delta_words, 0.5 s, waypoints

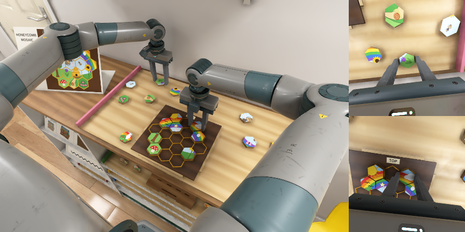R 64 640 498, 0 100 0, 87 0 -49, 45. L -97 644 793, 0 100 0, -88 0 47, 56. Base. Camera 674, -3 76 65, 100 4 0

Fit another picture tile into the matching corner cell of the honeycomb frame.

R down 2 tipaway 0 open 11 L down 2 tipaway 0 close 21 B500500500
